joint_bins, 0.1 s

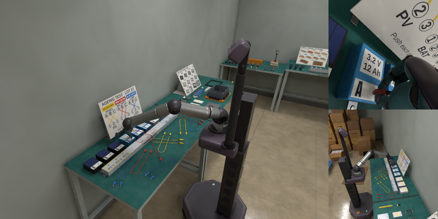R joints -45 71 -25 48 -21 60 60, 665 261 64, -15 -37 -92, 93 -35 -1, 0, tips 15 38 124, 17 58 125, 7 45 63, -10 43 56, -22 41 51. Torso joints 687. Base. Camera -279 1302 1040, 46 -75 -47, -85 -52 0

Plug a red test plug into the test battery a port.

128 129 128 128 128 128 129 0 128 128 128 128 128 128 128 128 128 128 128 128 128 128 128 128 128 128 128
